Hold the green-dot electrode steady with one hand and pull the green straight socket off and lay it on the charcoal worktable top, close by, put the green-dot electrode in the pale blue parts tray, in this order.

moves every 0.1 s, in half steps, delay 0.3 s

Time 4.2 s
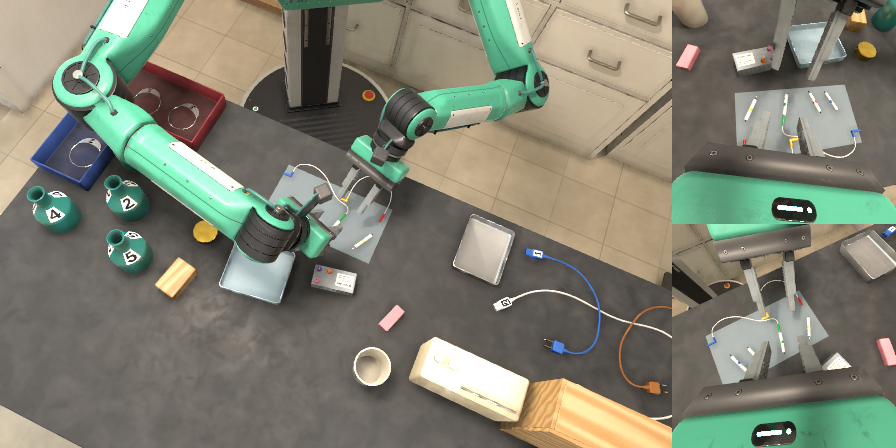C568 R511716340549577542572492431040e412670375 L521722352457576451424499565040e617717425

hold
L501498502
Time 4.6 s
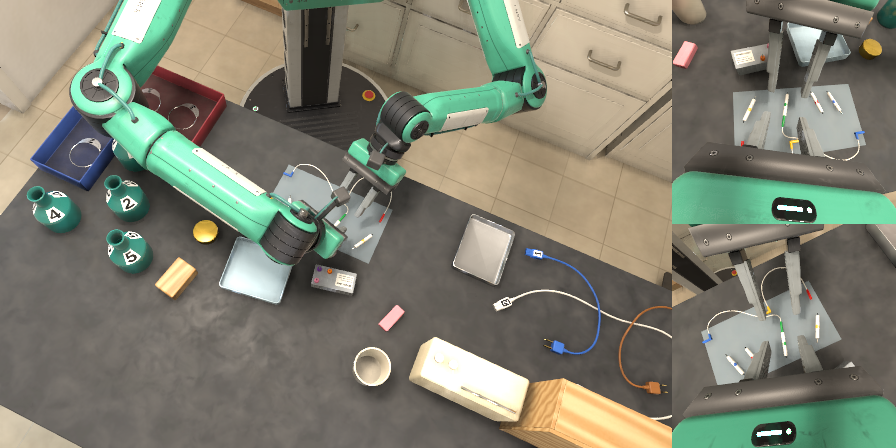C568 R513725343537582544577500436040e418671373 L520725351459576450423500564040e616717424

hold
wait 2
R500496503
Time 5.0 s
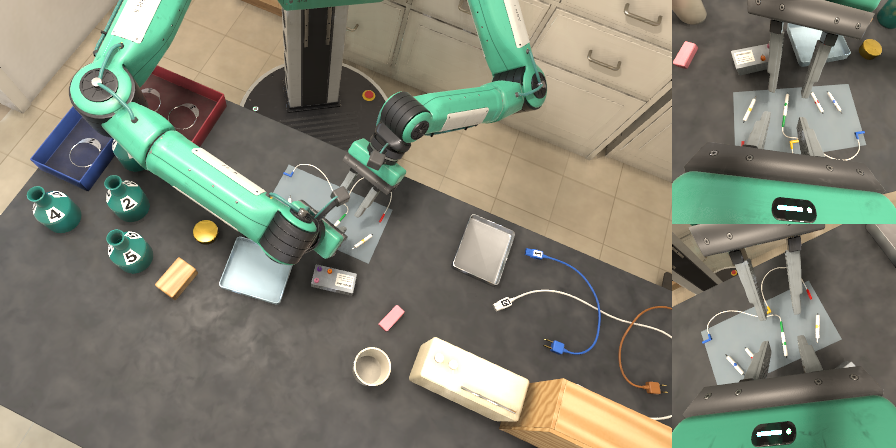C568 R513725343537582544577500436040e418671373 L520725351458576450423500564040e616717424

R501496504 L500496503
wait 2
R501500502 L500500503
R501512504 L494512499
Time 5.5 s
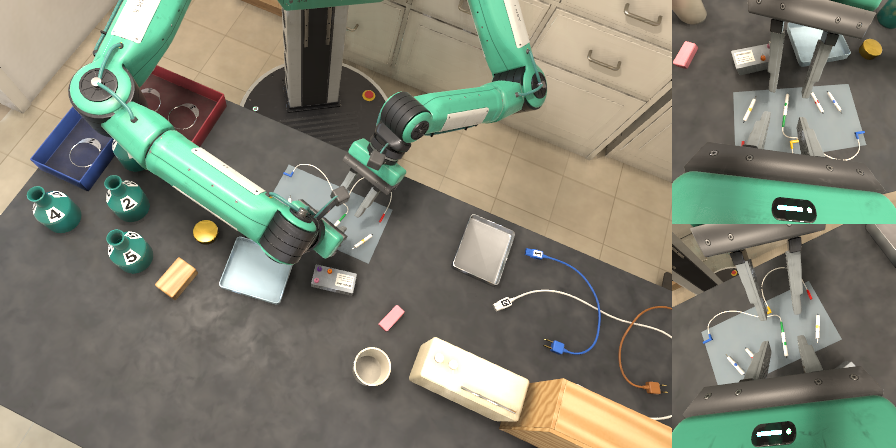C568 R513725343537582544577500436040e418671373 L520725351459576450423500564040e616717424

R502526509 L489526496502500499500
R502534512 L488536494
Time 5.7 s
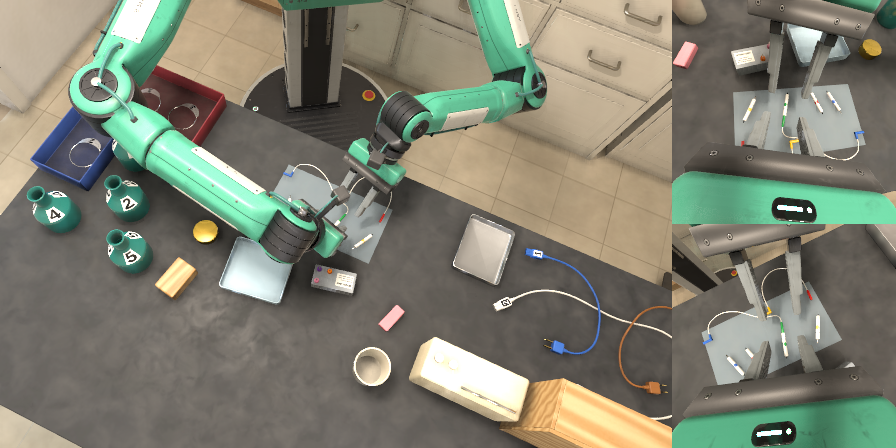C568 R513725343537582544577500436040e418671373 L520724351458576450423500564040e616717424

R502536509498500501480 L488536494500500500480
R502530506 L492530496
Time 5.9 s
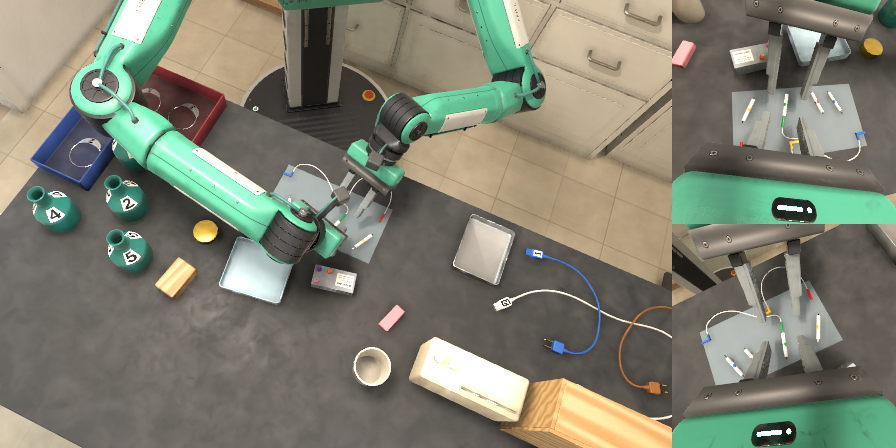C568 R513727343537582544577500436040e418671373 L519726351459576450423500564040e616718424

R501520504 L497522500
R500514503 L500516503
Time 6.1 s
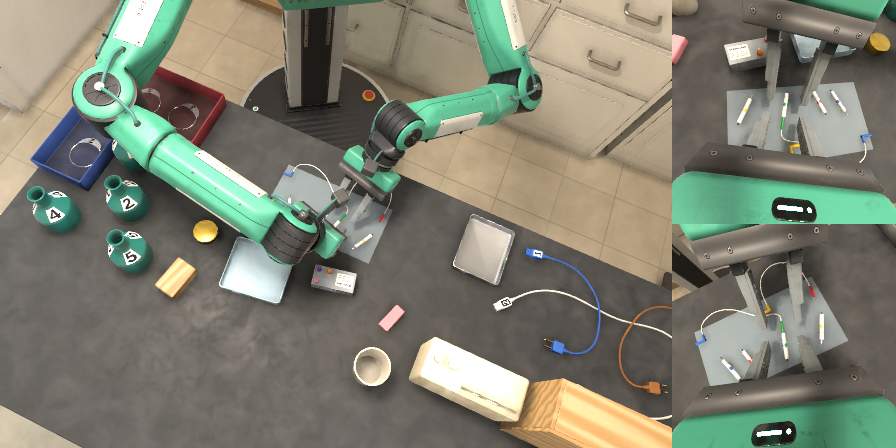C568 R513731344537582544577500436040e418673374 L518731350459577451423500564040e615719425

R500510503 L501510502
R500506503 L501506502
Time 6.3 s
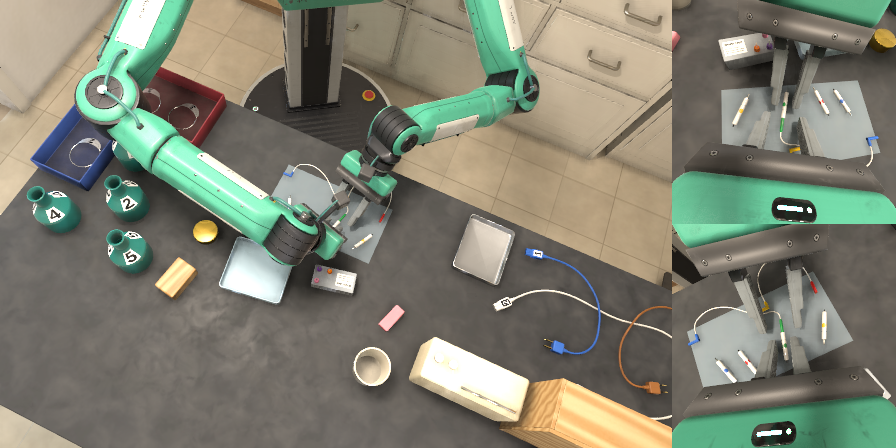C568 R514734345537582544577500436020e418675374 L517734350459577451423500564040e614720425

hold
hold
